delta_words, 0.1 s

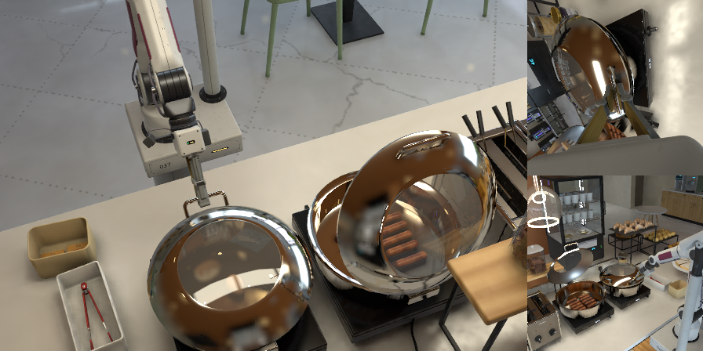R -174 1145 913, 20 81 -55, -29 58 76, 9. Camera 1390, -2 76 65, 100 2 0

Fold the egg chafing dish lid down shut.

R left 2 down 19 away 3 tipaway 1 tipleft 1 close 8
